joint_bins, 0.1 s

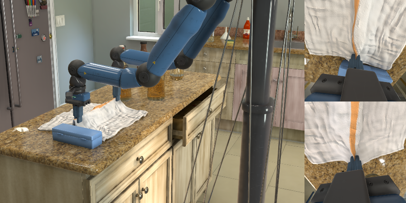R joints -7 24 74 -1 -95 -80, 589 -153 976, 5 -1 -100, 100 -5 5, 2. L joints -2 27 69 0 -94 -91, 608 195 976, 4 0 -100, -100 6 -4, 2. Torso joints 845. Base. Camera -286 1694 1579, 33 -90 -29, -94 -35 0

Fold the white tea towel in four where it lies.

127 124 146 126 123 128 5 128 125 145 128 120 128 8 128 128 128 128
